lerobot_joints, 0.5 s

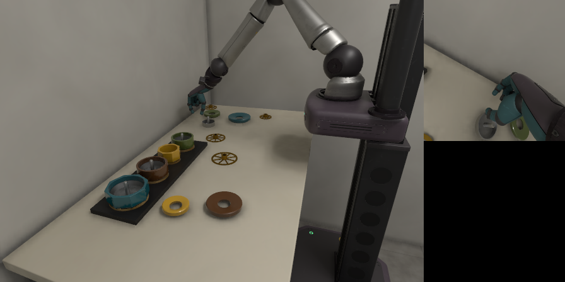R joints 27 49 20 95 86 -8 -100, 639 -101 78, 2 0 -100, 99 -12 2, 19, tips 15 23 124, 15 71 126, 6 44 74, -10 40 66, -21 39 60. Torso joints 728. Base. Camera 111 988 490, 35 -83 -42, -93 -37 -5
{"j1.pos": 27.3, "j2.pos": 49.2, "j3.pos": 20.1, "j4.pos": 95.1, "j5.pos": 85.9, "j6.pos": -7.6, "j7.pos": -100.3, "grip.pos": 20, "thumb_x.pos": 14.7, "thumb_y.pos": 23.0, "thumb_z.pos": 124.1, "index_x.pos": 15.1, "index_y.pos": 70.9, "index_z.pos": 125.5, "middle_x.pos": 6.4, "middle_y.pos": 43.6, "middle_z.pos": 74.2, "ring_x.pos": -9.8, "ring_y.pos": 40.2, "ring_z.pos": 66.0, "little_x.pos": -21.2, "little_y.pos": 38.6, "little_z.pos": 59.5, "t1.pos": 727.9, "forward.pos": 0.0, "left.pos": 0.0, "turn_left.pos": 0.0}

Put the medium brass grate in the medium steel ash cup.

{"j1.pos": 45.6, "j2.pos": 62.4, "j3.pos": 33.5, "j4.pos": 78.0, "j5.pos": 108.7, "j6.pos": -17.6, "j7.pos": -136.2, "grip.pos": 20, "thumb_x.pos": 14.8, "thumb_y.pos": 23.2, "thumb_z.pos": 124.1, "index_x.pos": 14.9, "index_y.pos": 70.3, "index_z.pos": 125.5, "middle_x.pos": 6.3, "middle_y.pos": 43.6, "middle_z.pos": 74.3, "ring_x.pos": -9.9, "ring_y.pos": 40.1, "ring_z.pos": 66.0, "little_x.pos": -20.6, "little_y.pos": 38.7, "little_z.pos": 58.9, "t1.pos": 727.6, "forward.pos": -0.1, "left.pos": 0.2, "turn_left.pos": 0.0}
